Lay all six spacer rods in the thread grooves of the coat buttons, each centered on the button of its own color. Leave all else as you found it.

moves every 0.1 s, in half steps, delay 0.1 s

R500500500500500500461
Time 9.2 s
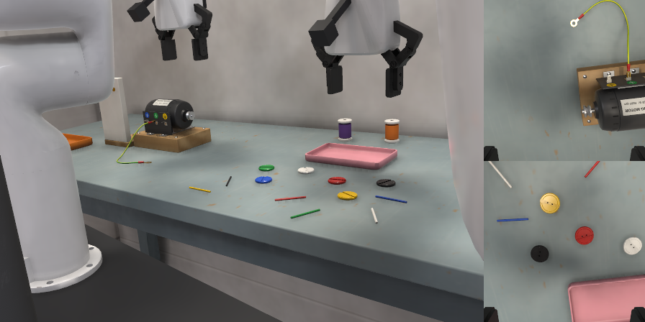C516 R539526425500600500430500571089e542444320 L467513489500600500430500571089e445437386

R501504491
R503510476500498500500
R508520453
R512532436500496500500
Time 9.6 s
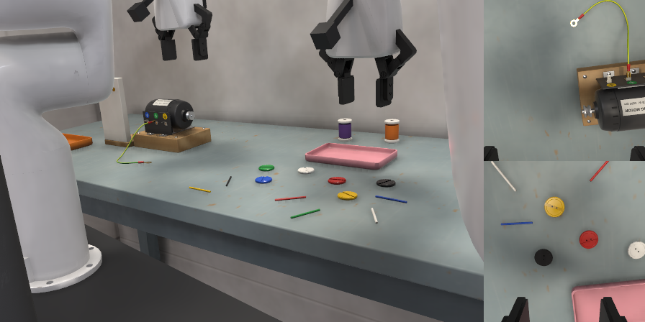C516 R539527422500600500429500571050e542443319 L467513489500600500430500571089e444437386

R512548428
R512564428500496500500
R510574435500496500500
R507578450500496500500
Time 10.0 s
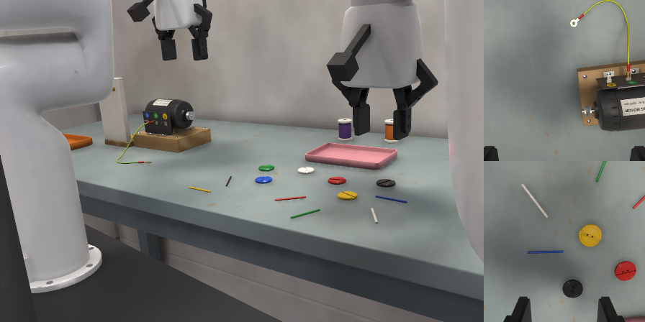C516 R541538409500600500428500569050e543439310 L467513489500600500430500571089e444437386

R505572470
R504558486500498500500
R500536496500498500500
R498516499
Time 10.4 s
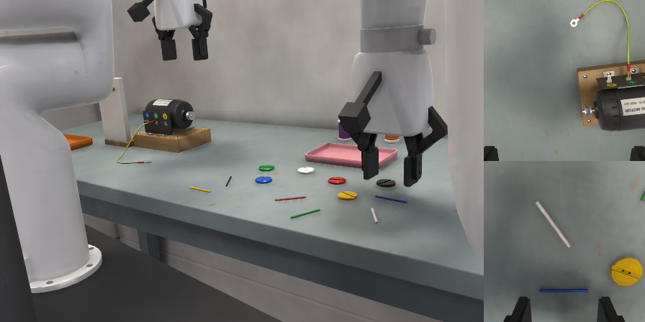C516 R542551403500600500426500568050e543439310 L467513489500600500430500571089e445437386

hold
R500500500
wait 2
R500506500
R500510500
R501514498
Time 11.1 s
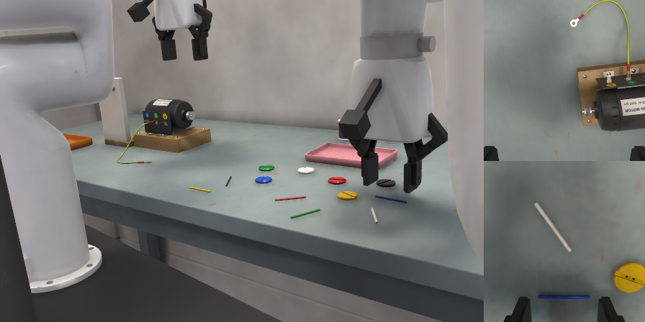C516 R542552403500600500426500567050e543439311 L467513489500600500430500571089e445437386

R500512500
R500512500
R500514500
R500510500
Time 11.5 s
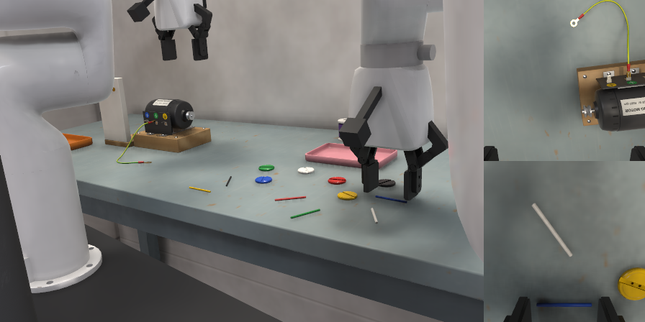C516 R542555403500600500426500568050e543440312 L467513489500600500430500571089e445437386

R500508500
R500506500
R500508500
R500508500
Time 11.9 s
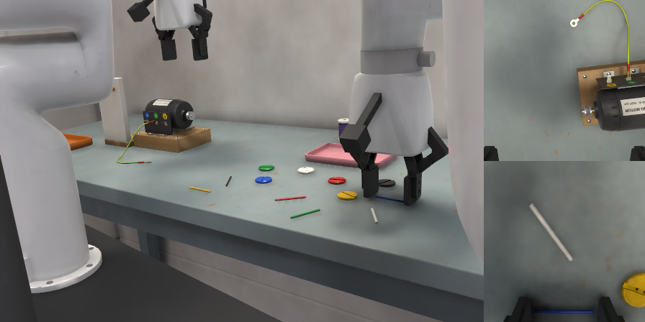C516 R542556403500600500426500567050e543440313 L467513489500600500430500571089e445437386

R500500500
hold
hold
hold
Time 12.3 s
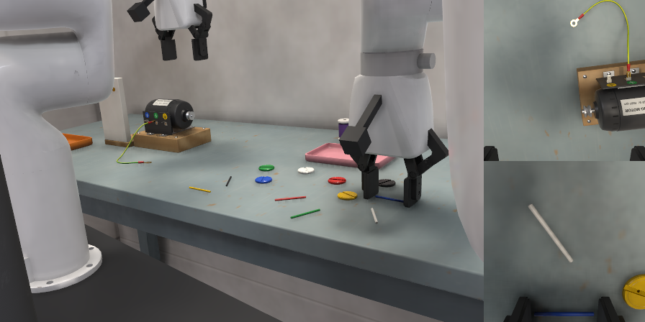C516 R542557403500600500426500568050e543440313 L467513489500600500430500571089e445437386

hold
hold
hold
hold
hold
R500502500500500500493
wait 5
R501490498
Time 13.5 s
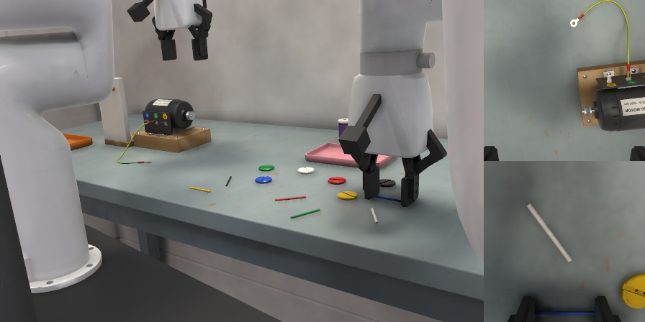C516 R542556403500600500426500567045e543440313 L467513489500600500430500571089e445437386

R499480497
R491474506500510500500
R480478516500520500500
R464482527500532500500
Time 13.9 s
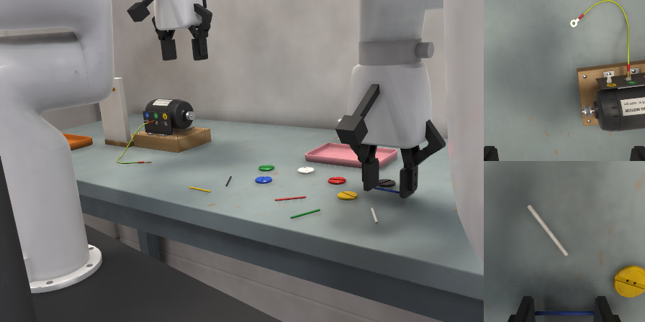C516 R541553404500600500431500572045e543440312 L467513489500600500430500571089e444437386

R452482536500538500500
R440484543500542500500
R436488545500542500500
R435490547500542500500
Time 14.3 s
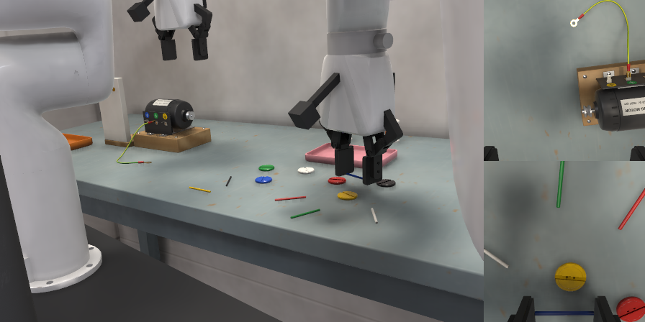C516 R531550411500600500450500587045e541441315 L467513489500600500430500571089e445437386

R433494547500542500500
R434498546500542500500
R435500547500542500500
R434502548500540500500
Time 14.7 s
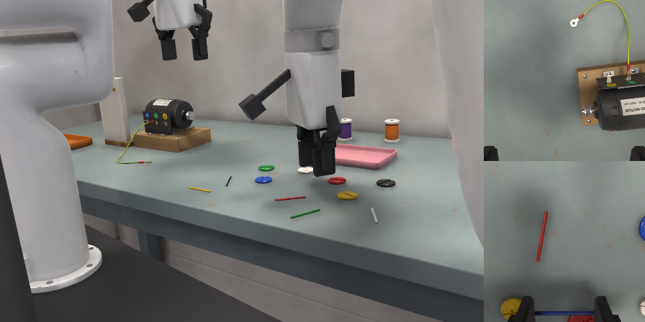C516 R517549421500600500481500598045e536447325 L467513489500600500430500571089e445437386

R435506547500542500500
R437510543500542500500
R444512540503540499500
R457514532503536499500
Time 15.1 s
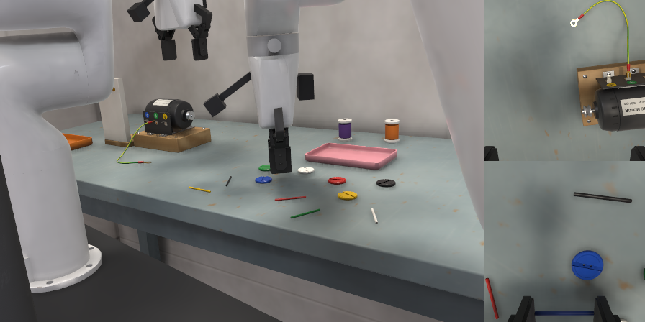C516 R506550429500600500506500600045e532453331 L467513489500600500430500571089e445437386

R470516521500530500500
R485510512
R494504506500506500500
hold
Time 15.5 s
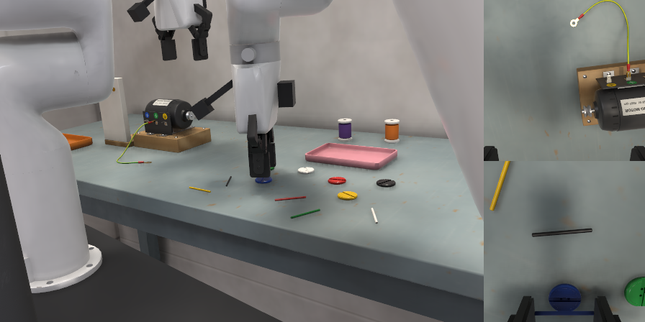C516 R501553433500600499523501597045e528458335 L467513489500600500430500571089e445437386

hold
hold
R502510501502500501500
R500516500e493504500
R501520498
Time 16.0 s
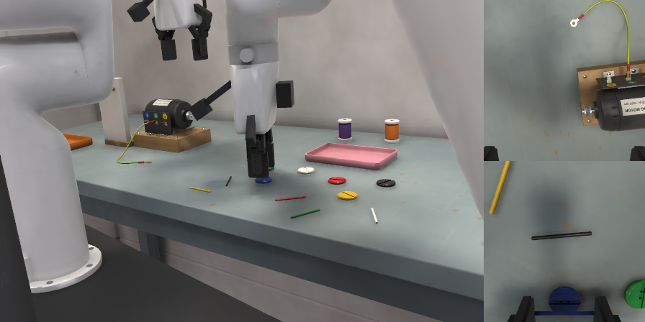C516 R500553433500600500523500597045e528458336 L467513489500600500430500571089e444437386

R498512499500500500500
R502506501
hold
hold
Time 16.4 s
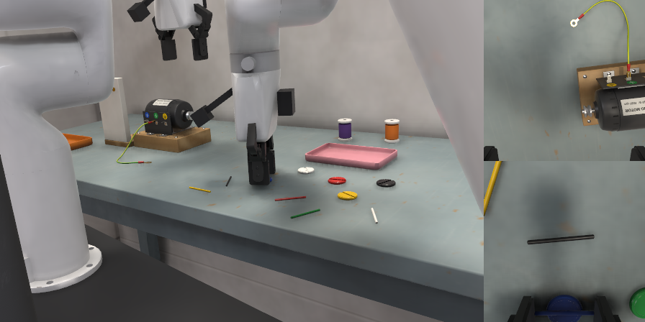C516 R500556433500600500523500597045e527459336 L467513489500600500430500571089e444437386

hold
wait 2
R500500500500500500505
hold
hold
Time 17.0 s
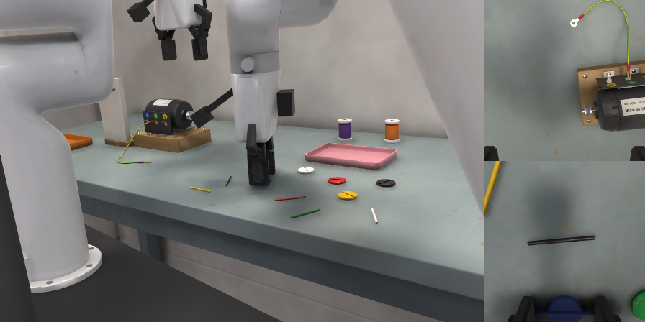C516 R500556433500600500523500597049e527459336 L467513489500600500430500571089e444437386

hold
hold
hold
hold
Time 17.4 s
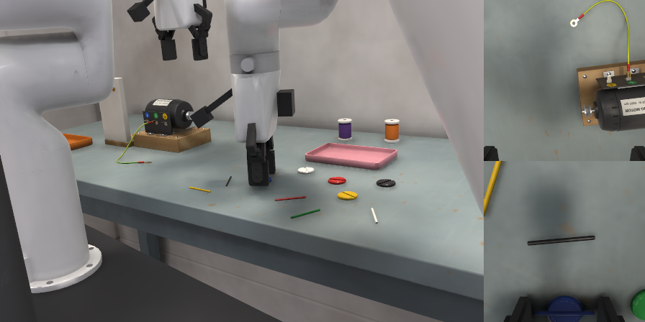C516 R500556433500600500523500597050e527459336 L467513489500600500430500571089e445437386

hold
R500490500
R496480502
R472472506500496500500
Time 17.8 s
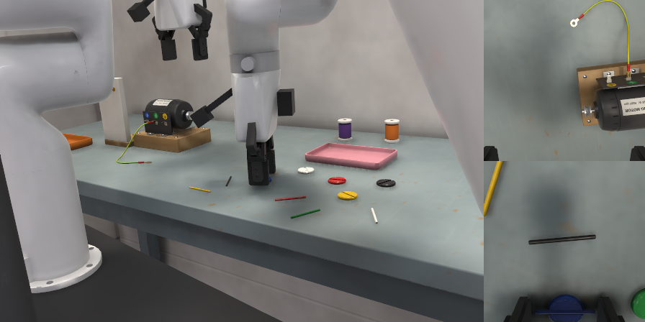C516 R500555433500600500523500597050e527459336 L467513489500600500430500571089e445437386

R447478509500490500500
R428496509498486499500
R433510512500486500500
R460512511500492500500
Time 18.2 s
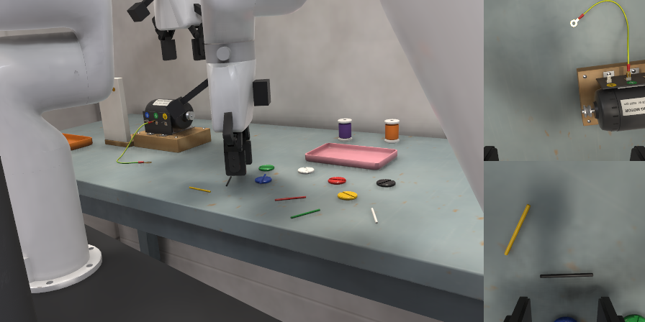C516 R490552435500600500517500599050e524461337 L467513489500600500430500571089e445437386

R482506503
hold
L500500500
hold
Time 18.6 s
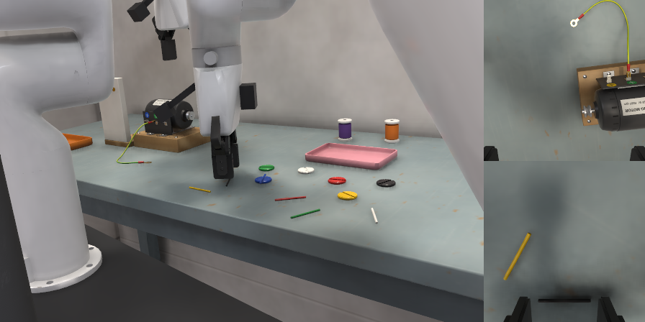C516 R486553436500600500514500599050e522464339 L467513489500600500430500571089e444437386

hold
R500508500
R502516501
R501520498
R501514498
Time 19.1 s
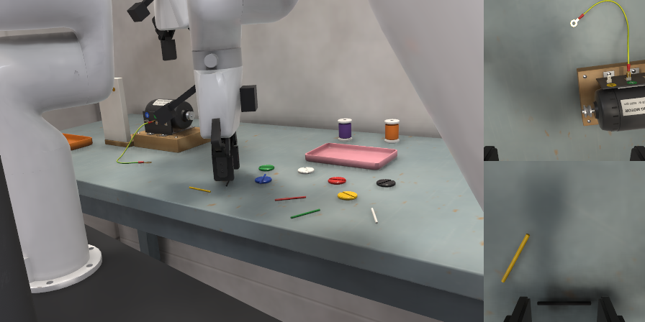C516 R486554436500600500514500599050e522465339 L467513489500600500430500571089e445437386

R499506502
R499506502
R500506500
hold
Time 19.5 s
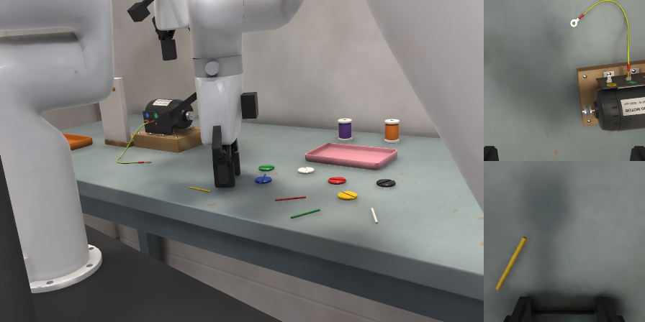C516 R486557436500600500514500599050e522465340 L467513489500600500430500571089e444437386

hold
R500500500500500500493
hold
hold
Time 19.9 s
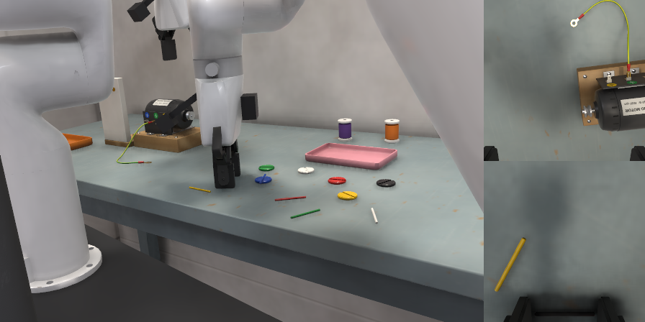C516 R486557436500600500514500599048e522465340 L467513489500600500430500571089e444437386

hold
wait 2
R501490498
R504480498500502500500
R515472498500510500500
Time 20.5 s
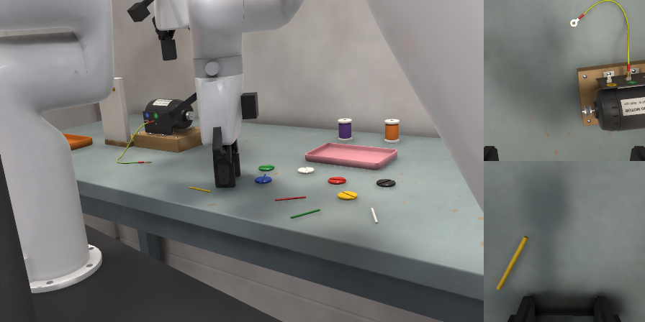C516 R486556435500600500514500599045e522465340 L467513489500600500430500571089e445437386

R535476493500520500500
R563482483498530499500
R580480477500536500500
R595482472500540500500
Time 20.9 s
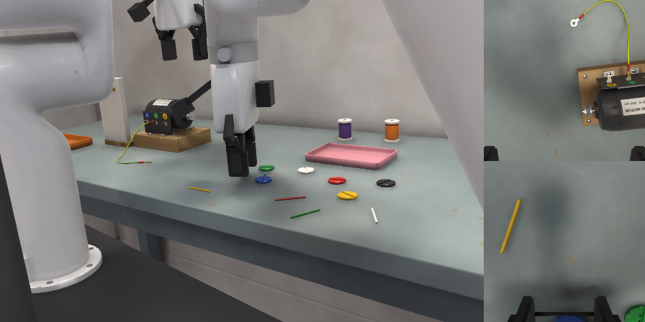C516 R495551433500600500529500596045e525460337 L467513489500600500430500571089e445437386

R606488470500540500500
R609494469500540500500
R607494468500540500500
R607500468498540499500e521474471
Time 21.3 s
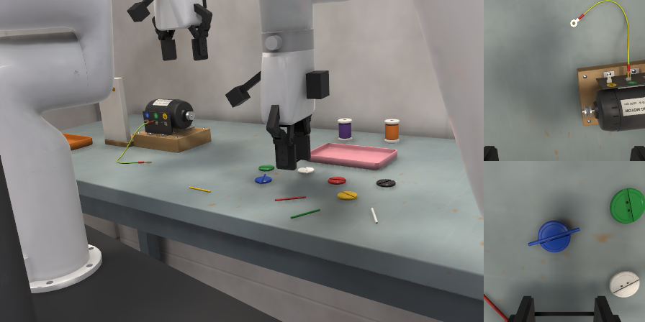C516 R515549428500600501554499584045e531451329 L467513489500600500430500571089e444437386

R609504469500540500500
R601510471500538500500
R595514472500538500500
R575518478500534500500
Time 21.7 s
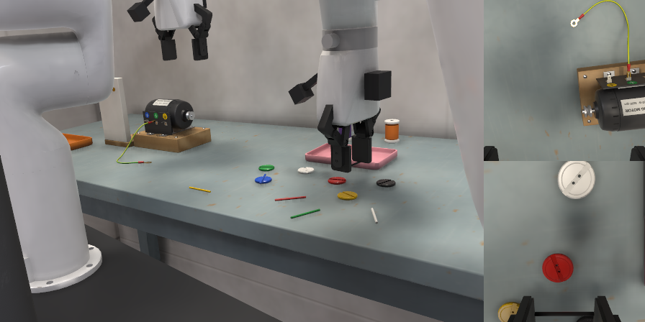C516 R536550421500600500575500566045e536447324 L467513489500600500430500571089e444437386

R552516485500528500500
R526512493498516499500
hold
R500500500500500500500
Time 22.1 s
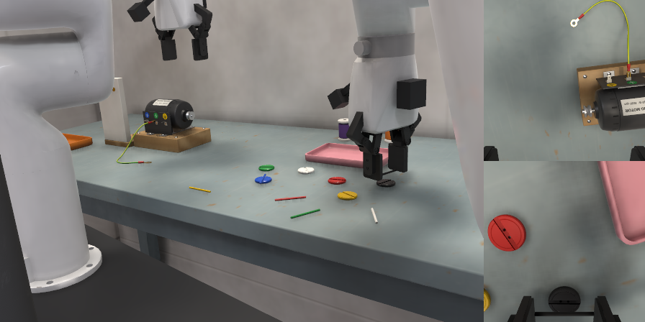C516 R545552419500600500585500553045e538446323 L467513489500600500430500571089e444437386

hold
hold
R500508500
R500516500500502500500
R498520499
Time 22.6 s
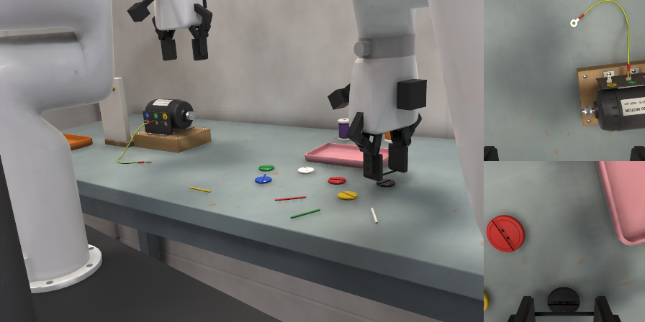C516 R545553419500600500585500553045e538446323 L467513489500600500430500571089e445437386

R498514499
hold
hold
hold
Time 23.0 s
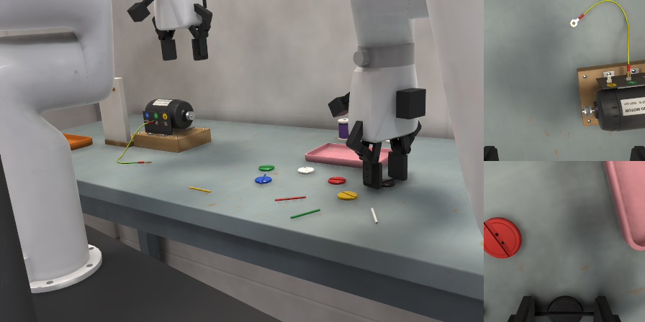C516 R545556419500600500585500553045e538447324 L467513489500600500430500571089e444437386

R502500501500500500505
hold
hold
hold
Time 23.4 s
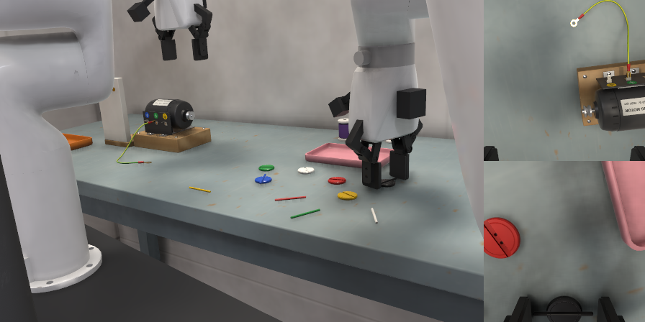C516 R545556419500600500585500553050e538447324 L467513489500600500430500571089e445437386

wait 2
R500490500
R497480498
R486472492
R471476479500502500500
R446480462500506500500
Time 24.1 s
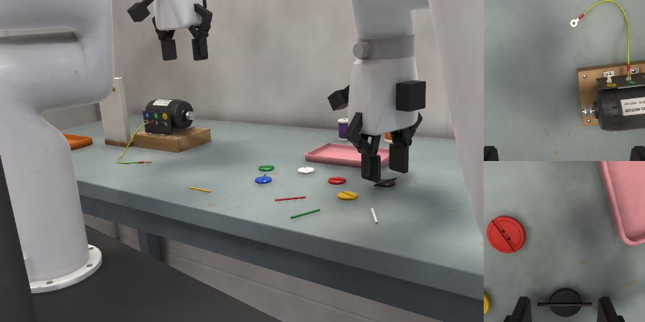C516 R545552418500600500585500553050e538445322 L467513489500600500430500571089e444437386

R426480452500506500500
R415488440498506499500
R408496435498506499500
R410506437500506500500
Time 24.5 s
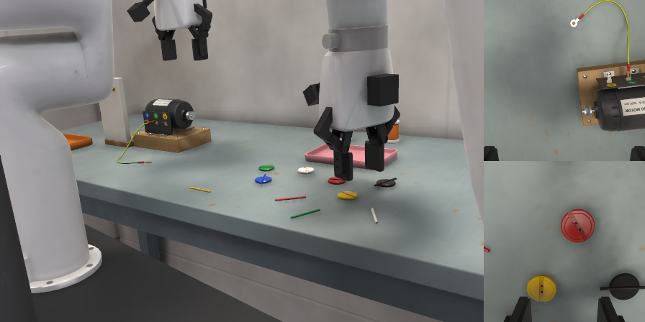C516 R529549408500600500587500549050e536440312 L467513489500600500430500571089e444437386

R416512442500506500500
R437520454500506500500
R456522468500506500500
R477516483
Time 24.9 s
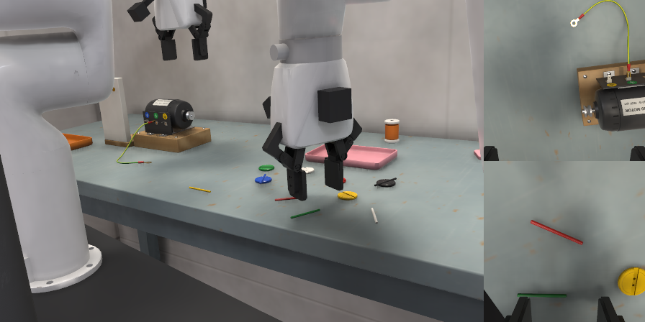C516 R515551398500600500589500545050e534438307 L467513489500600500430500571089e444437386

hold
hold
hold
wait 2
R502508501
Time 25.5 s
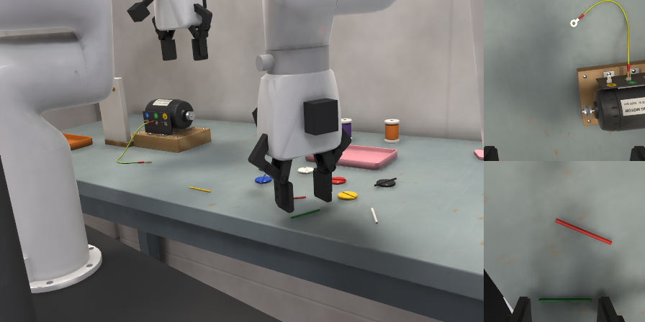C516 R512553396500600500590500544050e534438307 L467513489500600500430500571089e444437386

R502516501
R502518501
R500514500
R500510500
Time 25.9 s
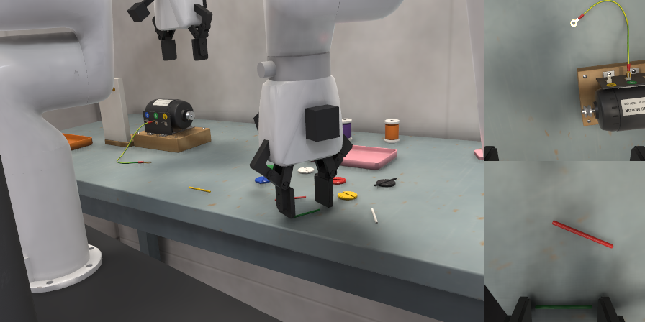C516 R513555396500600500590500544050e533439309 L467513489500600500430500571089e444437386

R500508500
R500504500
hold
hold
R500502500500500500493
